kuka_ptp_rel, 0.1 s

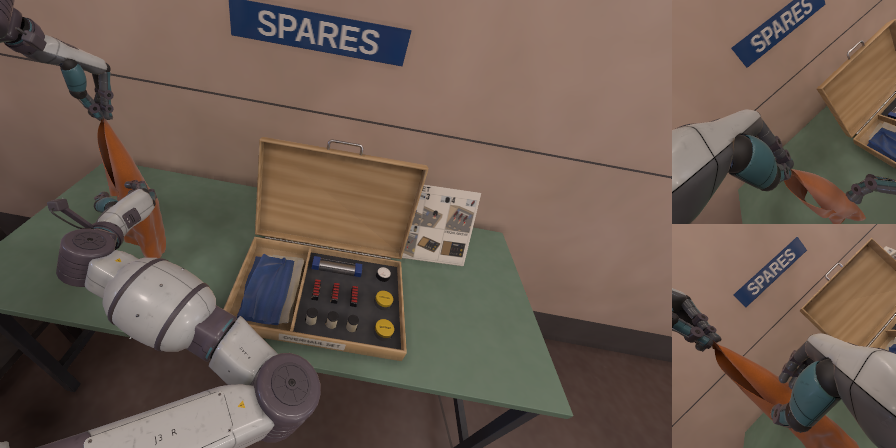R joints 94 32 -75 137 10 -68 149, 586 173 384, 24 94 -26, 97 -25 0, 37, tips 21 29 153, 30 87 154, 6 87 154. L joints 152 58 -93 115 85 -93 65, 647 254 547, 0 1 -100, -98 -18 0, 0, tips 21 -54 152, 31 -66 156, 7 -52 149. Torso joints 456. Base. Camera 296 -562 928, 67 31 -67, 52 -84 13

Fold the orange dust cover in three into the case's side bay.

R: PTP_REL {A1 0.61, A2 -2.91, A3 0.12, A4 -0.19, A5 -1.04, A6 -5.07, A7 0.30}
R: GRIP(37.5)
L: PTP_REL {A1 -0.01, A2 0.07, A3 0.00, A4 0.01, A5 0.00, A6 0.02, A7 -0.04}
L: GRIP(0.5)
